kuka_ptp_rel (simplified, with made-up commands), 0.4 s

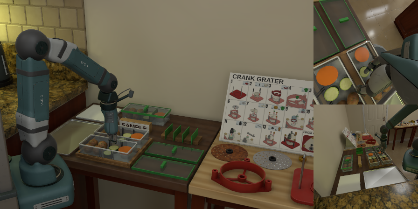R joints -23 -3 132 50 144, 385 146 79, 31 52 -80, -41 -68 -60, 25, tips 15 19 124, 15 74 125, 6 44 75. Torso joints 487. Base. Camera -136 -1217 797, 43 82 -38, 89 -46 -1

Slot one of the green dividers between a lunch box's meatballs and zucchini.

PTP_REL {A1 2.17, A2 1.32, A3 -4.25, A4 3.00, A5 -30.48}
GRIP(24.8)
